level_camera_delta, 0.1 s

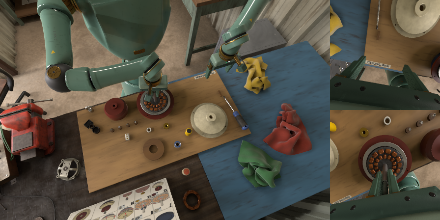R -46 661 348, -1 100 1, -100 -1 -6, 14. L 245 638 450, 0 100 1, -94 0 -34, 94. Base. Camera 801, 0 93 38, 100 0 0

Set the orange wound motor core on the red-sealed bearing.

R499500501500500500518 L500499501500500500500
